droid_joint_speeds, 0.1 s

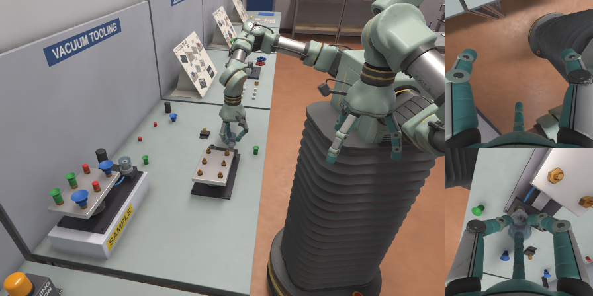R joints 105 24 -110 101 -104 88 -116, 485 -90 106, 0 0 -100, 96 -28 0, 31, tips 0 -22 146, 21 13 146, -20 12 146. L joints 134 69 -85 127 -110 152 -84, 268 327 345, 0 0 -100, 0 -100 0, 142, tips 0 82 147, 71 -41 147, -71 -41 147. Torso joints 373. Base. Camera 611 817 700, -8 -81 -57, -100 10 1

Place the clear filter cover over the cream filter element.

[-0.06, -0.01, -0.08, 0.03, -0.04, -0.13, -0.51, 0.89, 0.000, 0.000, 0.000, 0.000, 0.000, 0.000, 0.000, 0.000, 0.000, 0.00, 0.00, 0.00, 0.00, 0.00, 0.00, 0.00, 0.00, 0.000, 0.000, 0.000, 0.000, 0.000, 0.000, 0.000, 0.000, 0.000, 0.000, 0.000, 0.000, 0.00]
